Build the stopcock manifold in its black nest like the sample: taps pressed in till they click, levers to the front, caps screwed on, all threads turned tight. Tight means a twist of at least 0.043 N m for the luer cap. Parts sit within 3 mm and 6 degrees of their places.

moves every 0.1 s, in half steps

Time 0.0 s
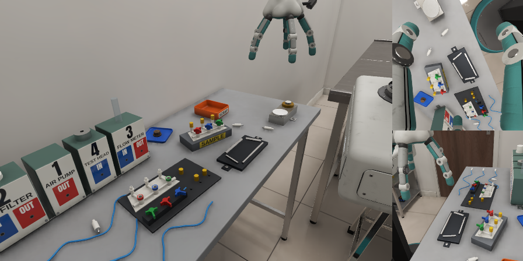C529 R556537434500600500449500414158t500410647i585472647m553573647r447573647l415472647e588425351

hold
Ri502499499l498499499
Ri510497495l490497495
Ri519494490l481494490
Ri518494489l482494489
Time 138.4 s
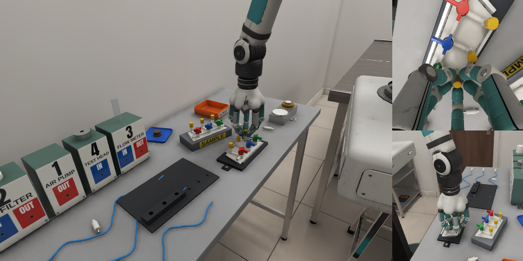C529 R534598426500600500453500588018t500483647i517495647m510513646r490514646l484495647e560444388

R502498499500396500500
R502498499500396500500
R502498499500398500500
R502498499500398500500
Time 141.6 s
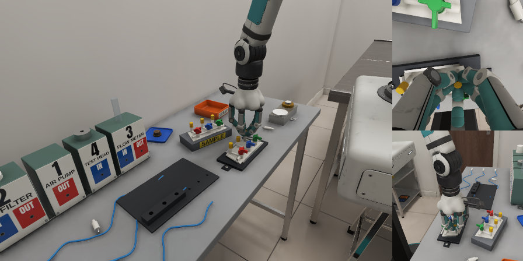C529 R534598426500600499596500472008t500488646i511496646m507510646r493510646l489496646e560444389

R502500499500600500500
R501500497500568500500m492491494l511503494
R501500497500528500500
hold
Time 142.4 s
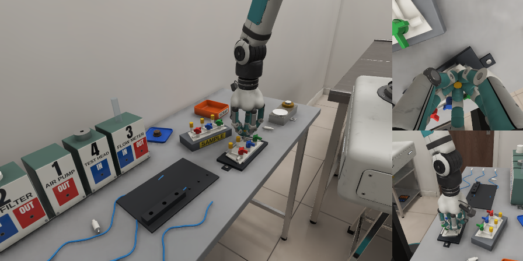C529 R534598426500600499579500438009t500488647i512496647m507510646r492510647l488496646e560444389

R502498499500490500500r500501500l499500500
R502498499500472500500m500501500
R502498499500452500500t500499500i501500500m500501500r500501500l499500500
R502496499500428500500t500498499i502499499m501502499r499502499l498499499
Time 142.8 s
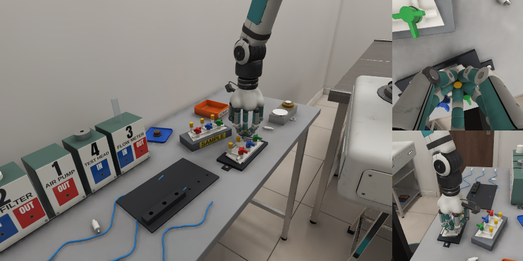C529 R534598426500600499592500462012t500486647i513496647m508512647r492512647l487496647e560444389

R502498499501406502500t500497499i503499499m502502499r498502499l497499499
R502498499501398502500t500498500i502499500l498499500
R502498499500396500500m501501501
R502498499500396500500t500499501
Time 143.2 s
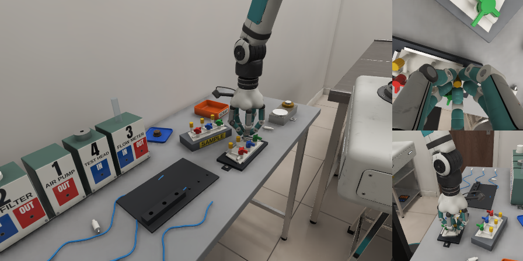C529 R534598426500600499593500537017t500484647i516495646m510514646r490514646l484495646e560444388

R502500499500396500500t500499500
R502498499500396500500
R501498497500396500500
R502498499500396500500
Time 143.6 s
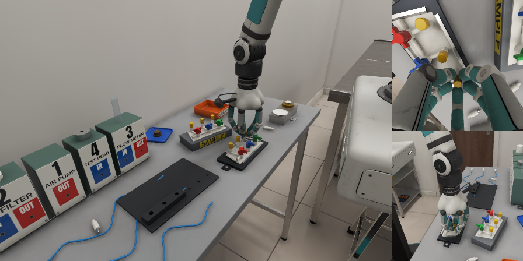C529 R534598426501600500540500592018t500483646i516495646m510514647r490514646l484495646e560444388

R502500499500396500500
R502498499500396500500
R502498499500394500500
R502498499500394500500
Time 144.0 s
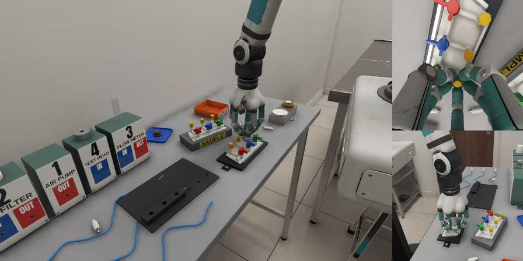C529 R534598426501600500462500593018t500483646i516495646m510514647r490514646l484495646e560444388

R502500499500396500500
R502500499500396500500
R502498499500396500500
R502498499500396500500
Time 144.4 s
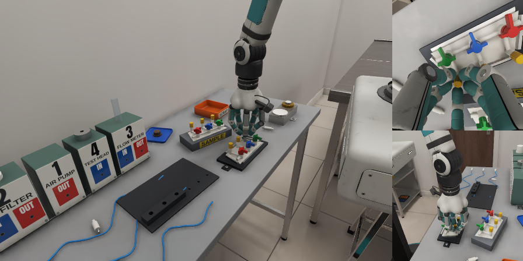C529 R534598426500600500408500539018t500483646i516495646m510514647r490514646l484495646e560444388

R502498499500396500500
R502498499500406500500
R500498500500444500500
R500498500500480500500
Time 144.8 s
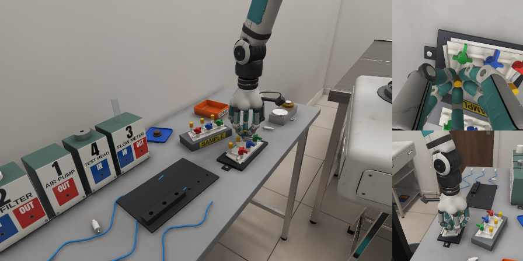C529 R534598426500600500401500485018t500483646i516495646m510514647r490514646l484495646e560444388

hold
hold
R504500499500504500500t500502500i499501500m499498500r501499500l501501500
R504500499500506500500t500505500i496501500m497496500r502497500l504502500
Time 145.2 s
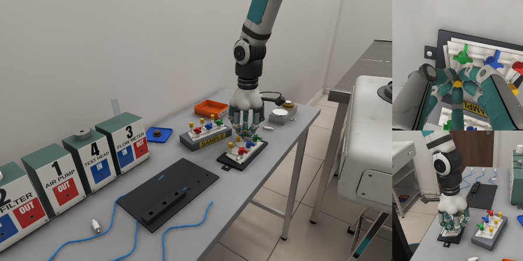C529 R534598426500600500401500486016t500484646i515495646m509513647r490513646l485495646e560444388

R502498499500506500500m497495499
R500498500500506500500t500505500i495501500m497495499r503497500l504501500
R502498499500510500500t500501500i495502500m499499499r503497500l505501500
R501498497500520500500i500500499r503496501l500500499
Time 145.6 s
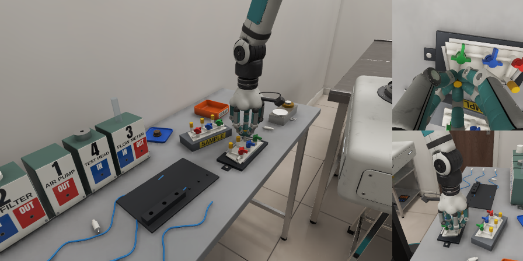C529 R534598426500600500400501493011t500487647i512496648m508511647r492511647l488496648e560444388

R501500497500552500500t500504498i495502497m496495497r502497498l504501497
R502500499500584500500t500508496i491503494m493491494r504493494l509503494
R502500499500598500500i490504494r505493494l510503495
R502498499500602500500t500508496i489504494m493491494r505492494l510503495
